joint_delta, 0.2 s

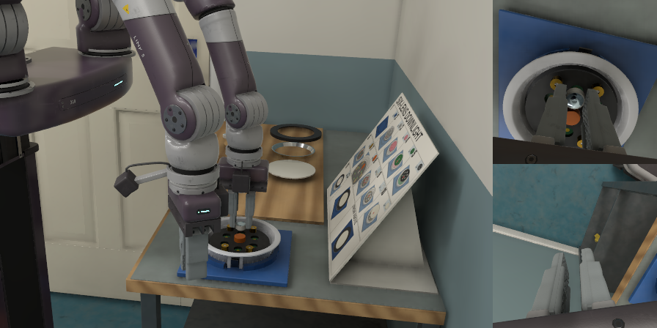R joints 18 38 34 77 0 31 -55, 474 -321 138, 1 0 -100, -60 80 0, 17. L joints -27 54 29 70 1 27 -53, 456 -16 61, 0 0 -100, 98 19 -1, 20. Torso joints 809. Base. Camera 718 -951 553, -25 90 -36, 96 28 4

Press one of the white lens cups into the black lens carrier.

L501505499496500501501495
